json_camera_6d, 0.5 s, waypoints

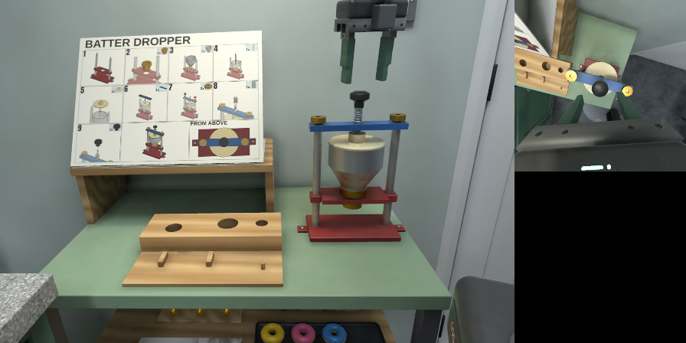R 193 -174 610, 2 91 42, 95 -14 28, 63. Camera 392, -4 -93 -36
{"arm": {"position": [0.193, -0.174, 0.610], "rotation": [-0.311, -0.391, 0.866, 0.950, -0.145, 0.276], "gripper": 0.063}}

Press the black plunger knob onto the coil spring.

{"arm": {"position": [0.227, -0.162, 0.506], "rotation": [-0.307, -0.589, 0.748, 0.950, -0.144, 0.276], "gripper": 0.110}}
